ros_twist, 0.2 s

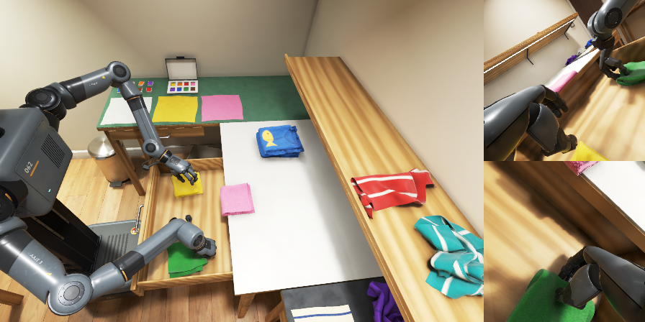R 585 -222 691, -41 1 -91, 91 -1 -41, 14, tips 17 30 124, 25 62 125, 6 61 125, -13 40 67. L 547 78 801, 32 -19 -93, -80 47 -37, 45, tips 17 -16 123, 26 -77 124, 6 -77 125, -13 -40 66. Base. Camera 656 -577 1721, 14 62 -77, 99 -15 5

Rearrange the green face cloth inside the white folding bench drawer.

right_twist: {linear: {x: -0.017, y: -0.002, z: 0.011}, angular: {x: 0.00, y: 0.20, z: -0.01}}
right_gripper: {position: 0.000}
right_thumb: {thumb_x: 0.000, thumb_y: 0.010, thumb_z: 0.000}
right_index: {index_x: -0.001, index_y: -0.008, index_z: 0.000}
right_middle: {middle_x: 0.000, middle_y: -0.015, middle_z: 0.001}
right_ring: {ring_x: 0.000, ring_y: 0.000, ring_z: 0.000}
left_twist: {linear: {x: 0.000, y: 0.000, z: 0.000}, angular: {x: 0.00, y: 0.00, z: 0.00}}
left_gripper: {position: 0.045}
left_thumb: {thumb_x: 0.000, thumb_y: 0.000, thumb_z: 0.000}
left_index: {index_x: 0.000, index_y: 0.000, index_z: 0.000}
left_middle: {middle_x: 0.000, middle_y: 0.000, middle_z: 0.000}
left_ring: {ring_x: 0.000, ring_y: 0.000, ring_z: 0.000}
cmd_vel: {linear: {x: 0.000, y: 0.000}, angular: {z: 0.00}}
